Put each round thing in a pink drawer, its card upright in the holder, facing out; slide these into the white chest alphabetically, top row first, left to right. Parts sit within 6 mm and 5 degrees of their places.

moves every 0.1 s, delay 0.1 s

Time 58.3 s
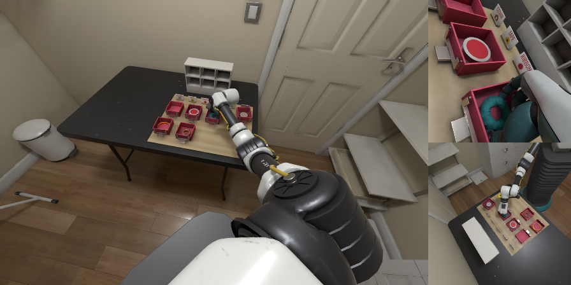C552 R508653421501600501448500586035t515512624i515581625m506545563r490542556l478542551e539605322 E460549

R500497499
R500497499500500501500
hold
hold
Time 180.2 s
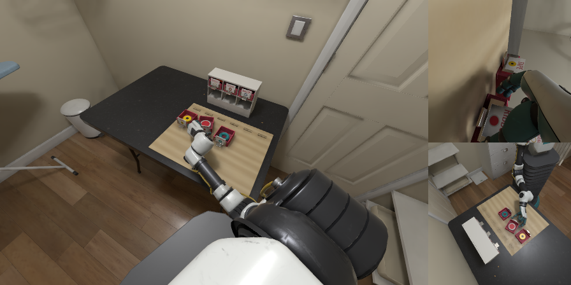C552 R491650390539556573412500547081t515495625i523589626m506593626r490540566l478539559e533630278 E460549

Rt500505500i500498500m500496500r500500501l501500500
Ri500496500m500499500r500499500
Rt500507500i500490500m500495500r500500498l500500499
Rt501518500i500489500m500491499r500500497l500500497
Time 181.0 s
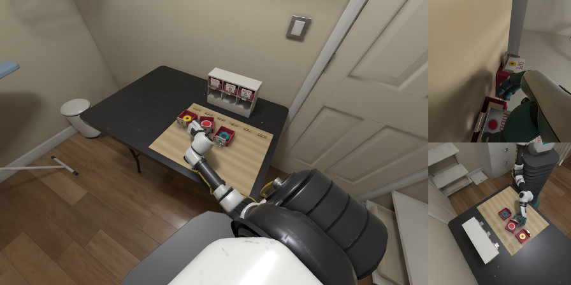C552 R491650390539556573412500547066t515506624i523587625m506587625r490540566l479539560e533630278 E460549

hold
hold
hold
R500485498t500491500i500509500m500509500
R500473498t500485499i500515499m500516500
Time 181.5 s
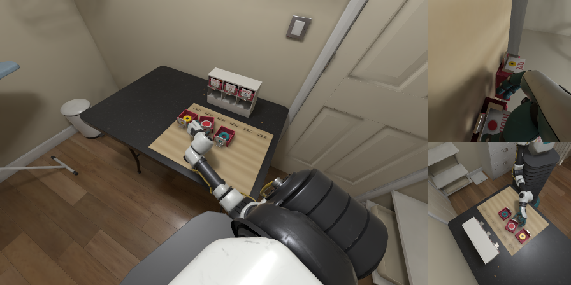C552 R491650391539556573412500547068t515506624i523589626m506588625r490540566l479539560e533630278 E460549

R500469498i500513499m500514500
R501472497
R500482498t500497500
R500493499
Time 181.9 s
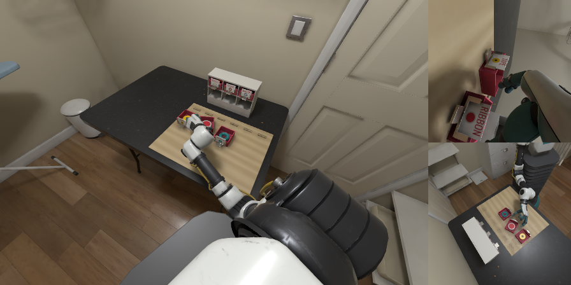C552 R491639390539555573412500547096t515492623i523603625m506603625r490540566l479539560e533630280 E460549

hold
hold
R504498501500493500500
R509498504500486500500
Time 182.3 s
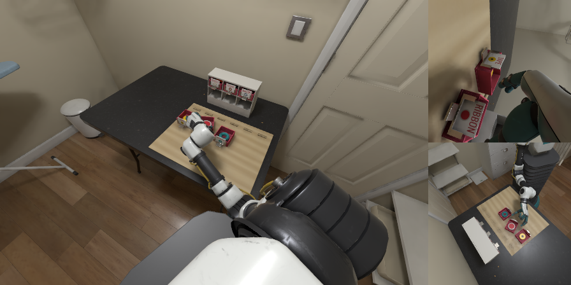C552 R491638390539556573412500547096t515490624i523603625m506603625r490540566l479539560e532630280 E460549

R512498505500482500500
R512498506500481500500
R511498505500482500500
R509498504499484500500
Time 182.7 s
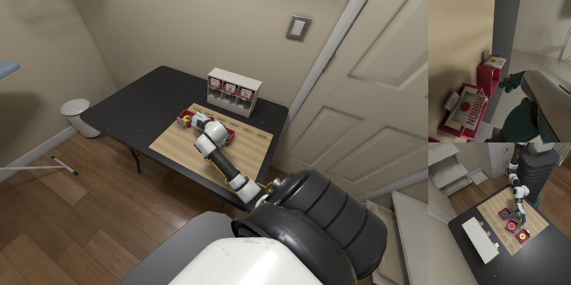C552 R494637393520555581403500524096t515490624i523603625m506603625r490540566l479539560e550627286 E460549

R505498502499490500500
hold
R500499499
hold
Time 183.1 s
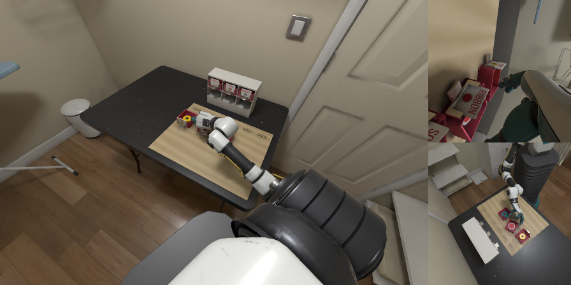C552 R496637394508556582400501509096t515490624i523603625m506603625r490540566l479539560e561622290 E460549

R500500499
R499507499
R498515498
R498521498501500500500
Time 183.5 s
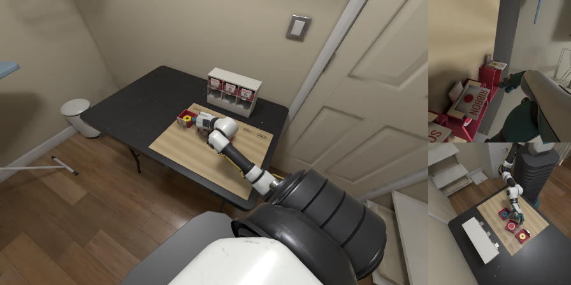C552 R496640394508556582400500509096t515490624i523603625m506603625r490540566l479539560e560623289 E460549

R499522498
R500519499
R500512499
R499506499
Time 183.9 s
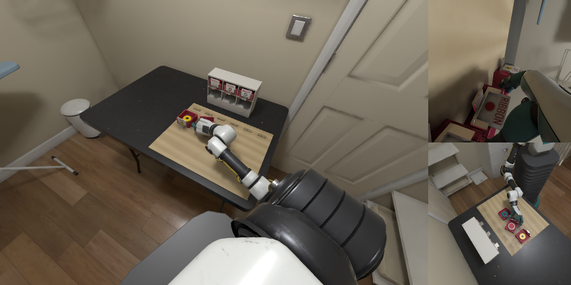C552 R496649394508555583400500509096t515490624i523603625m506603625r490540566l479539560e558624286 E460549

hold
hold
Rt500508501i500493501m500494500
Rt500514500i500486500m500488500
